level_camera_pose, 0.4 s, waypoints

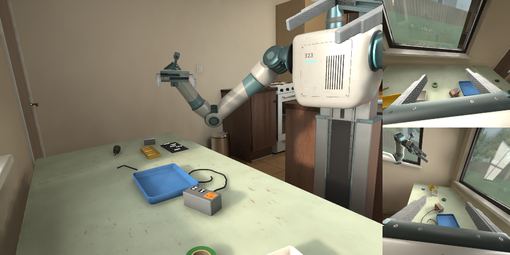R -61 49 998, 12 18 -98, -98 -10 -14, 127. L 252 -60 524, -91 39 -17, -30 -32 90, 124. Camera 380, -2 23 97, 100 8 0
R485512499512518402402490486127 L563485381409539483470468590124

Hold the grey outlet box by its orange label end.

R488518492505525403400494493047 L555497382407536493484478596072
